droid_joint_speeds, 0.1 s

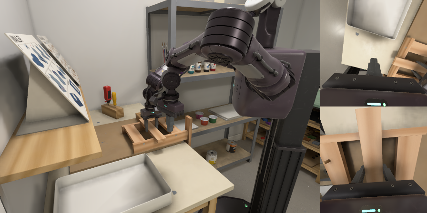R joints 103 3 -128 72 -58 23 32, 552 -30 86, 0 0 -100, 77 63 0, 50. L joints 131 46 -125 123 -72 21 32, 407 197 218, 0 0 -100, 77 -64 0, 0. Torso joints 739. Base. Camera 294 861 574, 21 -91 -36, -97 -22 -1

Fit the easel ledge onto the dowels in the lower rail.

[0.08, 0.02, 0.04, 0.05, -0.06, 0.04, 0.00, 0.64, 0.00, 0.00, 0.00, 0.01, 0.00, 0.00, 0.00, 1.00, 0.000, 0.000, 0.000, 0.00]
